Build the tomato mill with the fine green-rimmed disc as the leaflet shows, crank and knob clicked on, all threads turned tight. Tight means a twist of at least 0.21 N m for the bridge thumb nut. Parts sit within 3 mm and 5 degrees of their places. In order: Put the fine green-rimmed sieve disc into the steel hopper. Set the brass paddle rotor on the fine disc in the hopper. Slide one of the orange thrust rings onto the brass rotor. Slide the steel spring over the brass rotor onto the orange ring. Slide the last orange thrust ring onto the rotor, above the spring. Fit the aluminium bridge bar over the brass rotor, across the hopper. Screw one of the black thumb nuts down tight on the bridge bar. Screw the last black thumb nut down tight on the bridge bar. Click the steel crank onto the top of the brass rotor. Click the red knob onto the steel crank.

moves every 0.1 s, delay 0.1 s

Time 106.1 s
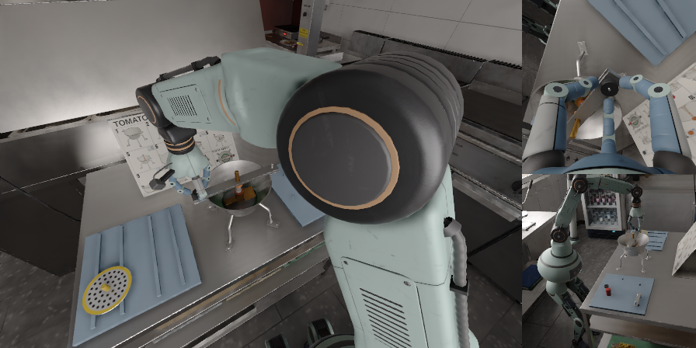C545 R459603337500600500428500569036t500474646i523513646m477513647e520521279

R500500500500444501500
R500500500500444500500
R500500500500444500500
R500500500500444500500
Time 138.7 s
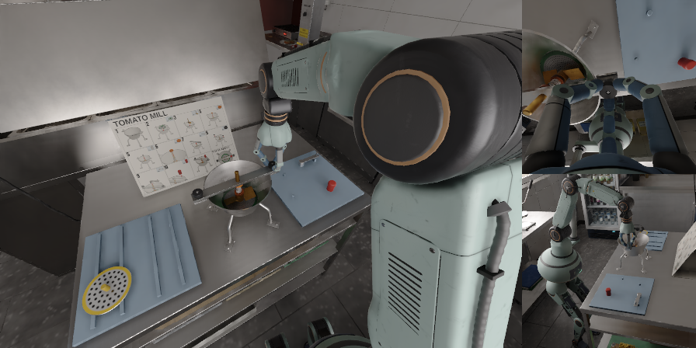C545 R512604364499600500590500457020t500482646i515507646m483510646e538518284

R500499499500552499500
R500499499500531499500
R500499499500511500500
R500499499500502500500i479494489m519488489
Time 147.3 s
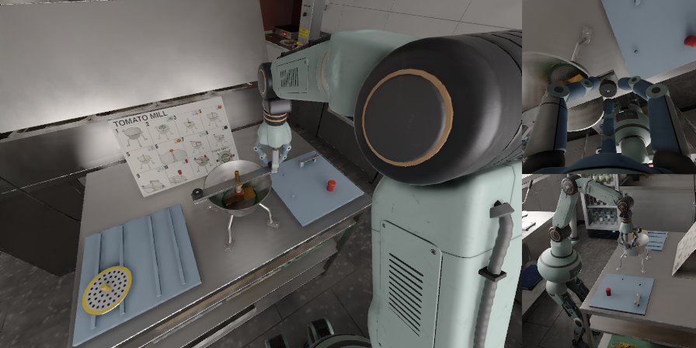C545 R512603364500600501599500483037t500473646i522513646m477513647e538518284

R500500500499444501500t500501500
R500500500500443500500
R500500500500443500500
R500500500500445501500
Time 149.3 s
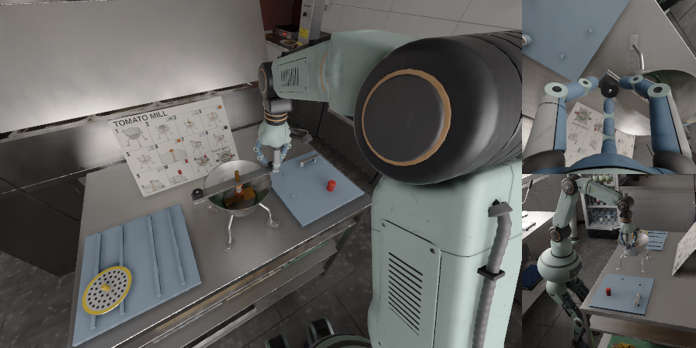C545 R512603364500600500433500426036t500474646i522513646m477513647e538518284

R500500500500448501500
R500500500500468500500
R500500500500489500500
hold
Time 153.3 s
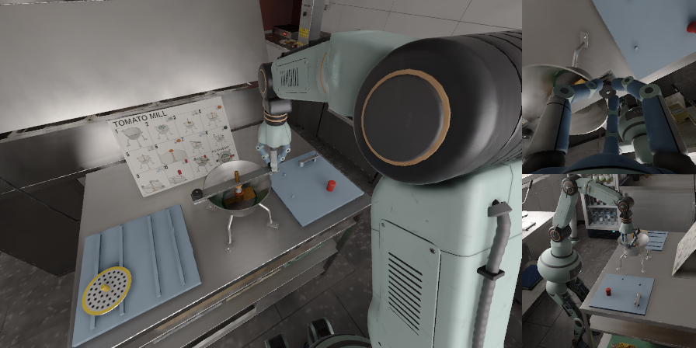C545 R512604364500600500581500441019t500482646i515504645m489515646e538518284

R500499499500506500500t501522488i472502486m515467482
R499499499500513500500t501523488i472502485m515466481
R499499498500524500500t501523488i472503486
R498499498500530500500t501523487i473504486
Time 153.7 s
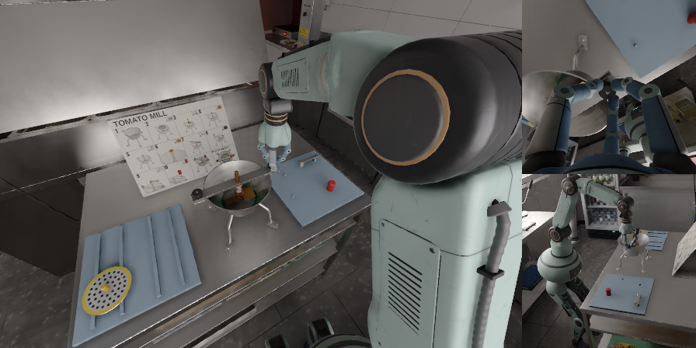C545 R512604364500600500568500427018t500482646i513504645m489516646e538518284

R498499498500522499500t501522488
Rt501523488i473505487
Rt501522488m513464481
Rt501522488i472506486
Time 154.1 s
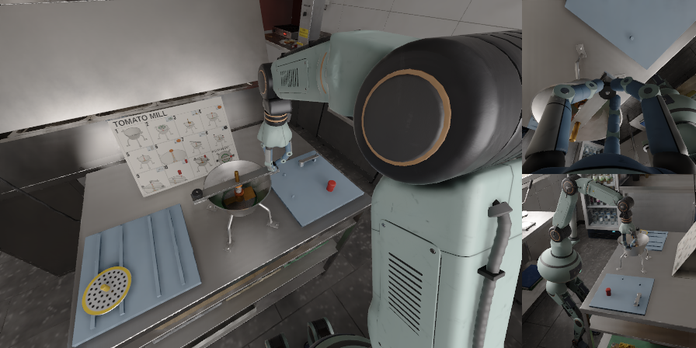C545 R512604364500600501553500416018t500482646i514503645m491517646e538518284

Rt501517492i478502490m511471487
Rt500506498i493500498m505491497
Rt500499500i501501500m499501500
Rt500497500i502503500m497501500
R499499499t500495499i502504499m494501500
Rt500490499i508509500m488502500
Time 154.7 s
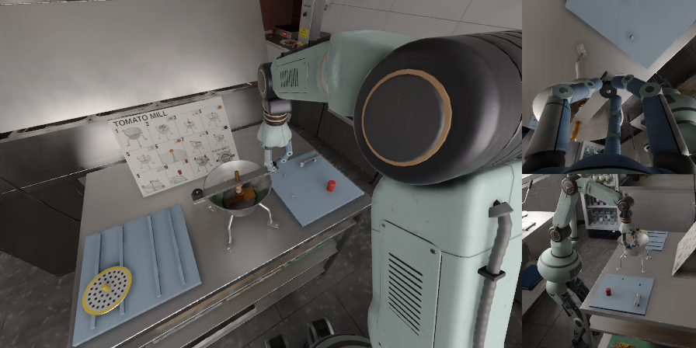C545 R512603364500600500553500415025t500479646i518504645m489519646e538518284

Rt500493500i509510501m487497501
Ri507510501m491496501
Ri502504501m495495501
Ri499501500
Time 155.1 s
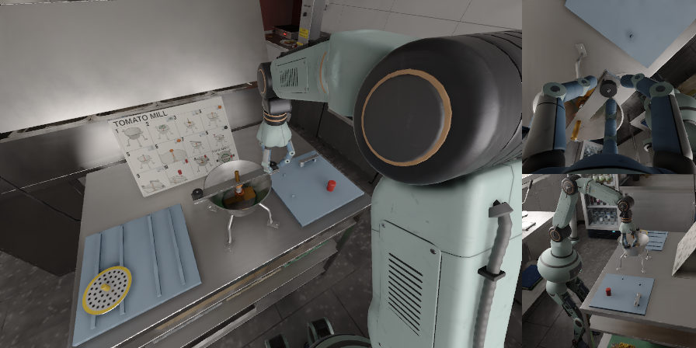C545 R512603364500600500553500415041t500471646i526515646m477516647e538518284

R500499500
R500494500
R501488501i499500500
R503480504500495501500
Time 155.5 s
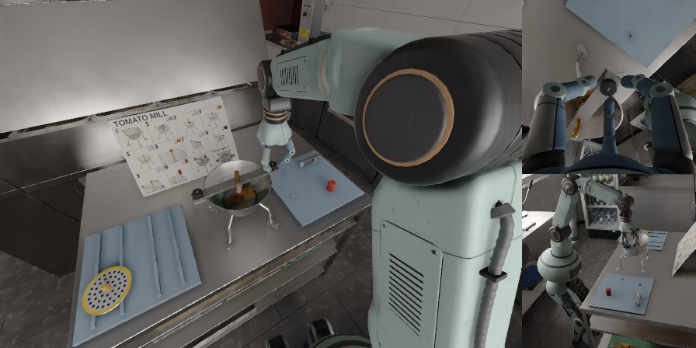C545 R512601364500600500553500415041t500471646i525514646m476514647e538518284

R507477511500488501500
R517488524500480500500
R525504537500474500500
R529517543500471500500
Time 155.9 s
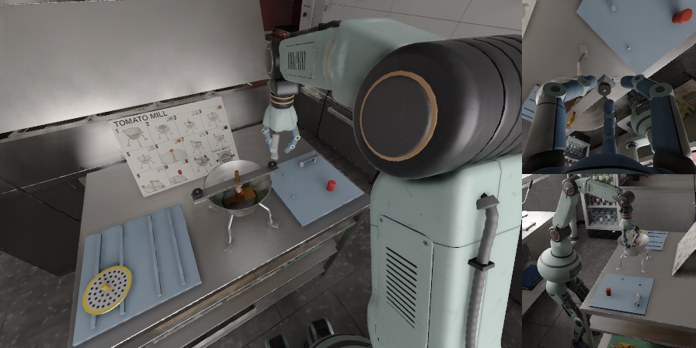C545 R519596374500600500574500433040t500471646i524514646m476514647e539521290

R529524541500471500500
R527527538500471500500
R526529538501471500500
R525532538501471500500
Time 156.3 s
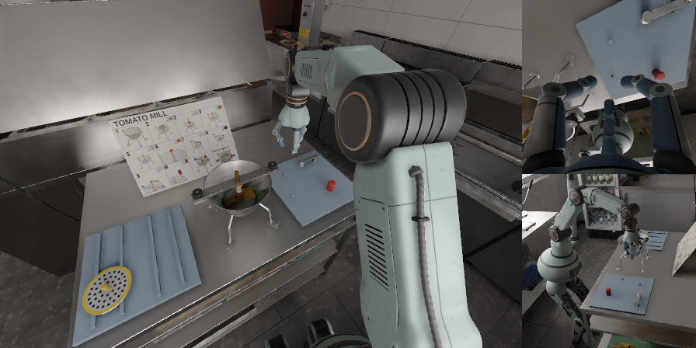C545 R532607391500600500596500471040t500471646i524514646m476514647e542534306

R525534537501471500500
R525535535501471500500
R523535534501471500500
R522537533501471500500
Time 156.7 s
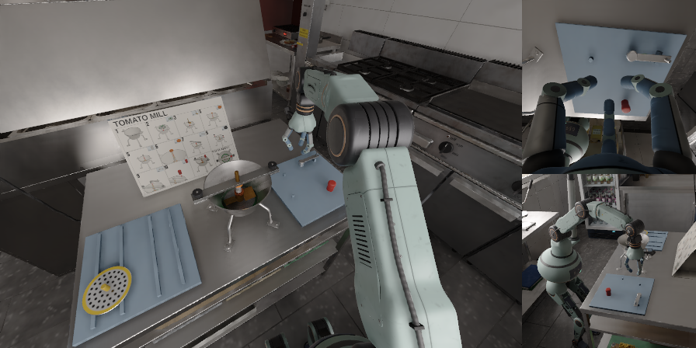C545 R543623407500600500599500516040t500471646i524514646m476514647e546552321

R519536528501474500500
R514530519500479500500
R508522511500486500500
R503512505501493500500
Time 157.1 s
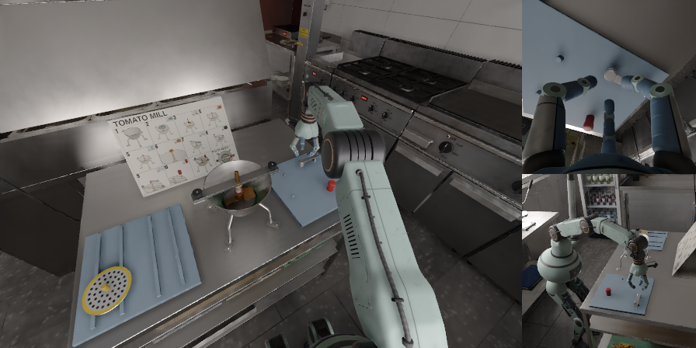C545 R550636416500600499588500547040t500471646i524514646m476514647e549569329

hold
hold
R500507499500500500500t500501500m501499499
R500516499t500506498i494496498m508495497
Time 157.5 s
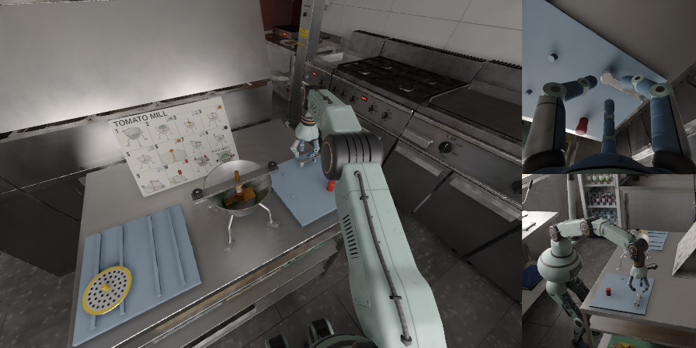C545 R550639416500600500588500547039t500472646i524514646m476514646e549569329

R499522499t500503500i498499500m502498500
R499524499t500507498i491495497m509495497
R500520499t500498501i501501501m499501501
R500513500t500498501m497502501
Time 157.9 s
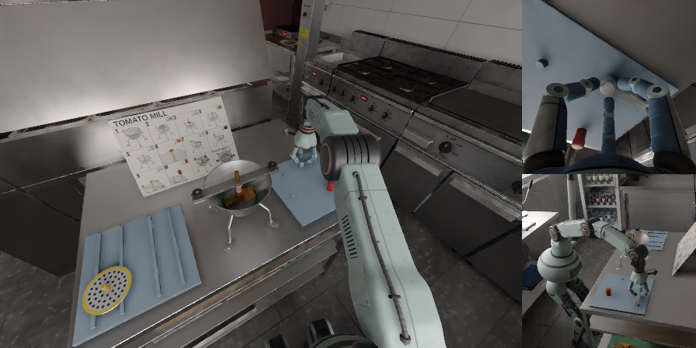C545 R549647416500600500588500547027t500477645i518511645m482510645e549570330

R500507500i504502502
hold
hold
Rt500505500i496498500m504498500
hold
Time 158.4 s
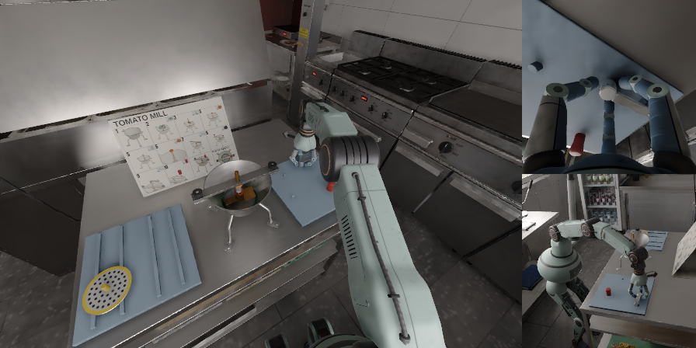C545 R549649416500600500588500547031t500477647i520512647m479512647e549571330

Rt500505500i496497500m504498500
Rt500505500i496497500m504497500
Rt500503500i496497500m504497500
Rt500499500i496498500m500499500
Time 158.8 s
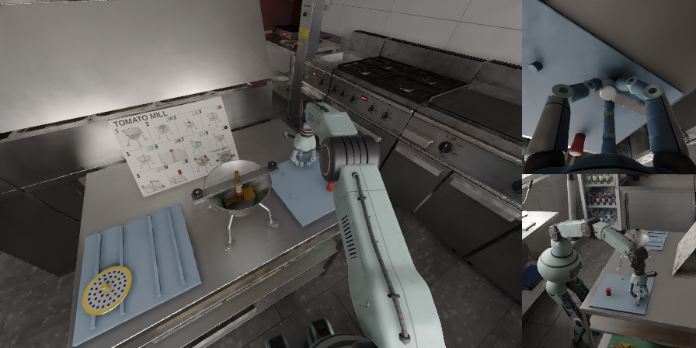C545 R549649416500600500588500547023t500480647i516509647m483510647e549571330

Rt500505498i495497497m506496497
Rt500516493i483490490m518489490
Rt500521490i478487485m524486485
hold
Ri479489487
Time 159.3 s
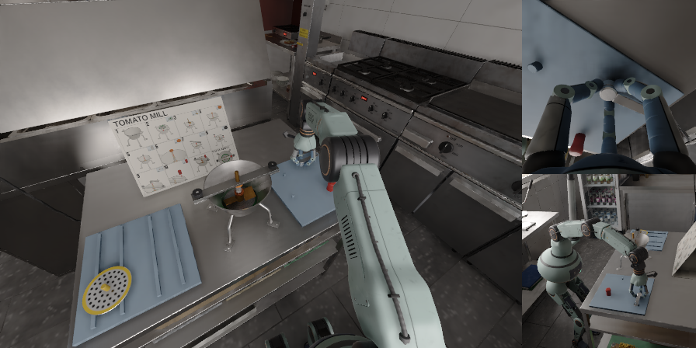C545 R549649416500600500588500547019t500482646i514507645m484510646e549571330

hold
Rm522485485
hold
hold
R500494500
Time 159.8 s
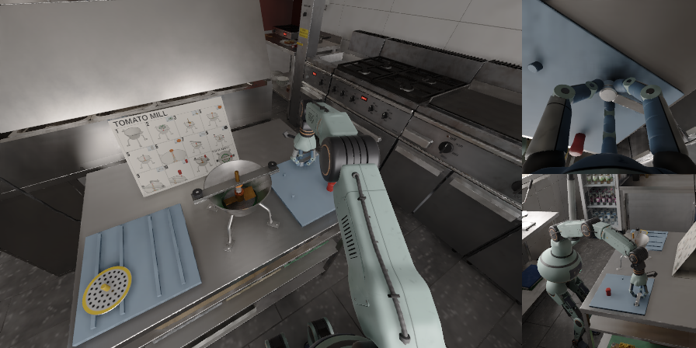C545 R549649416500600500588500547018t500483646i514507645m484510646e549571330

R500487500
R499479499
R497472497500499500500
R490465489t500521489i476488485m524483483
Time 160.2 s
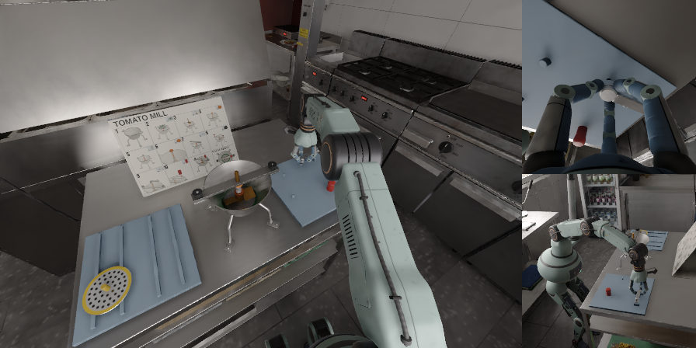C545 R549640415500600500588500548018t500483646i514507645m484510646e549567329

R482460480500500500500t500523487i474487482m527481480
R476459474t500525485i471485479m530479477
R474463472
R472465470m530479476
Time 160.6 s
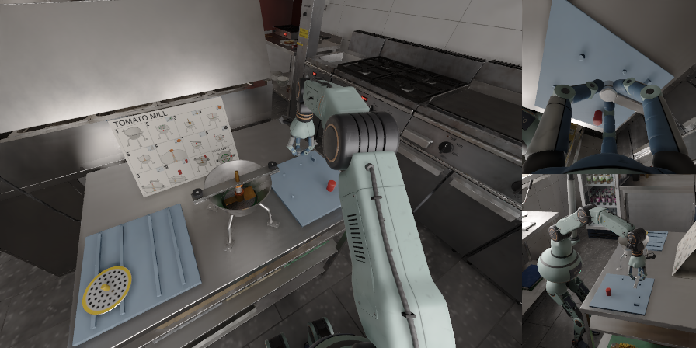C545 R539624405500600501588499548018t500483646i514507645m484510646e544548319

R470467469
R470469468
R471470468
R471471468
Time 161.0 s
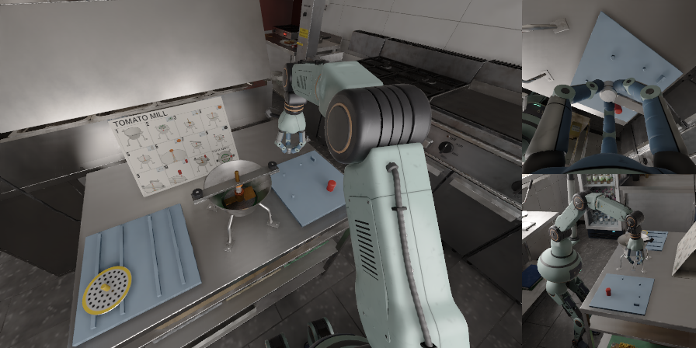C545 R526610391500600501588500548018t500483646i514508645m484510646e539534306

R469472468
R468473467
R469474467
R469474466499501500500
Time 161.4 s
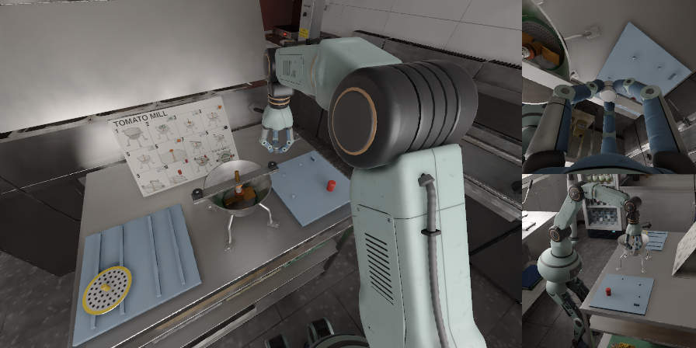C545 R512598377500600501588500548018t500483646i514508645m484510646e536524294

R468475466
R468477466
R467478466i472486480
R469482466
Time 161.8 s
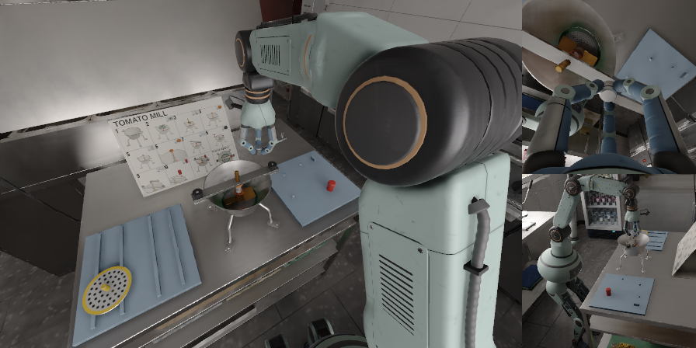C545 R497587362500600500588500547018t500483646i514508645m484510646e534518283

R470485468
R476493475
R485501484
R493503493
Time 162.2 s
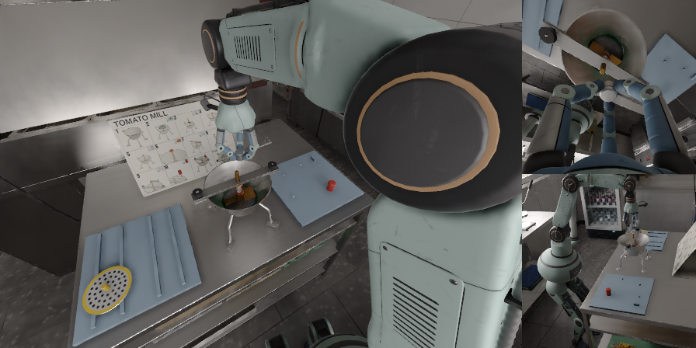C545 R487584351500600500588500547018t500483646i513508645m484510646e533516277

R498501498500500500500
hold
Rm530478475
R500501501
R498508502497503499500
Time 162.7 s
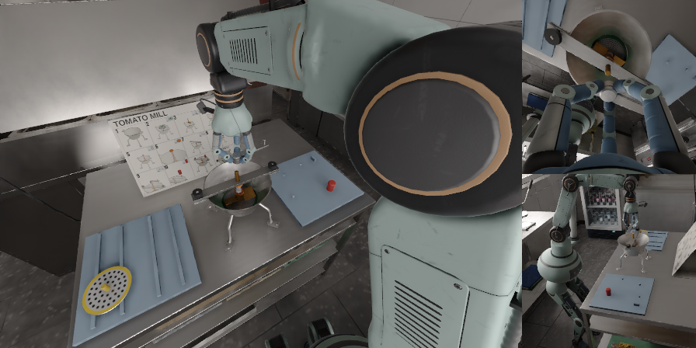C545 R486585350500600500588500547018t500483646i513508645m484510646e533516277

R496516503495506499500
R496520502496504499500
R498520500498502499500
R500516499
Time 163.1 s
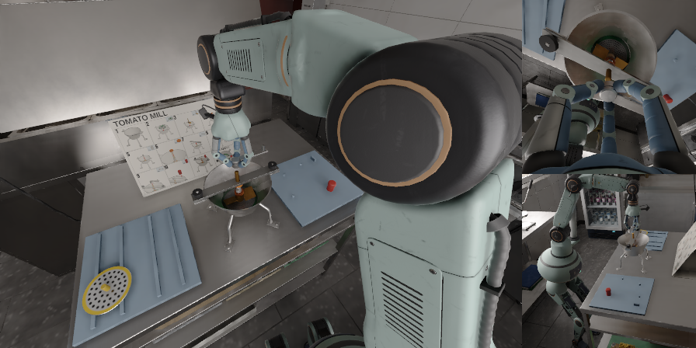C545 R485593351501600494591501542018t500483646i513508645m484509646e530519281

R500511500
R500509500
R500509500
R500506500
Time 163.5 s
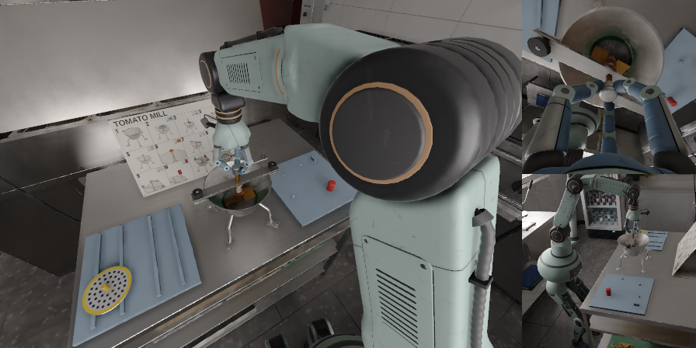C545 R485597351501600495591501542018t500483646i513508645m484509646e530519282

hold
Ri472487481m530478476
hold
Rt499528482i468484476m534476469
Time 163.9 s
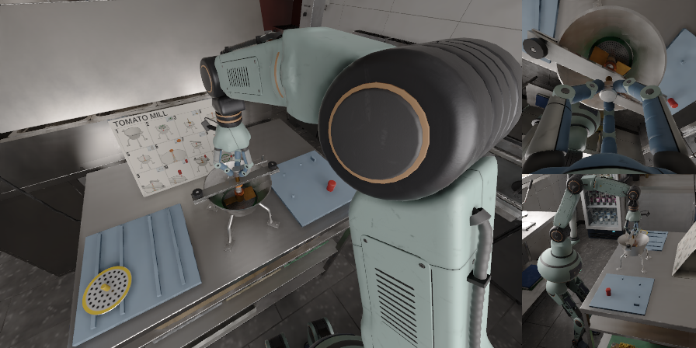C545 R485598351501600495591501542018t500483646i513508645m484509646e530519282

R500503500t499532478i465481470m538475463
R500506500t499532477i464481469m539474461
R500508500t499532477
R500511501500500500500t499532478i465481470m539475462
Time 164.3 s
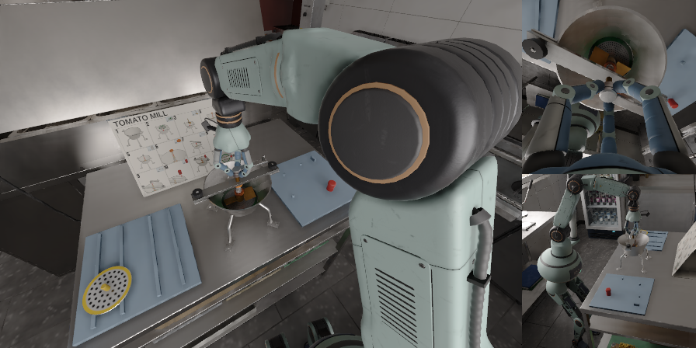C545 R484598351501600495591501542017t500484645i512508645m483509646e530519283

R500514501
R500516500i465479467m540478465
R501515500
hold
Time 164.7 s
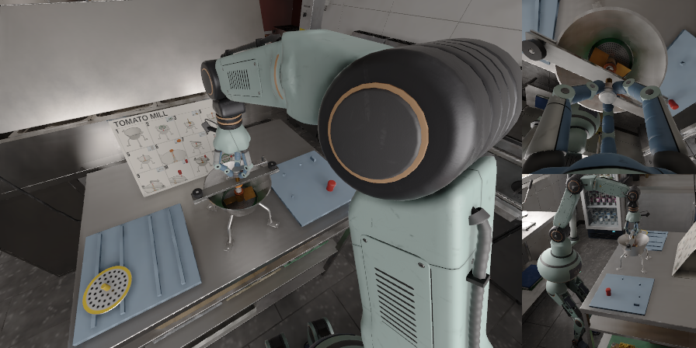C545 R484599352501600496591501541016t500484645i511507643m482508645e529519283

hold
R501509500
R501504500
R500499500
R500496500
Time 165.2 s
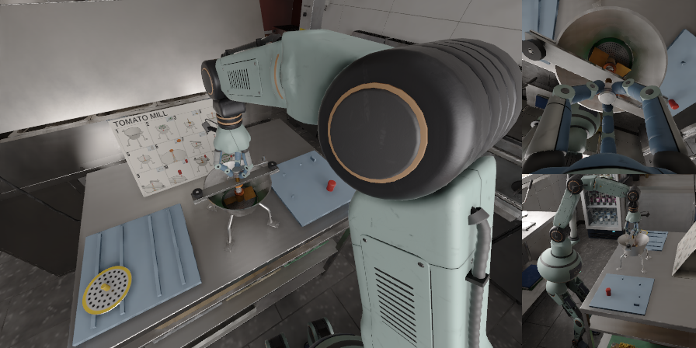C545 R485599351501600495591501541016t500484645i511507643m482508646e530519283

R500495500
Rm541477463
hold
hold
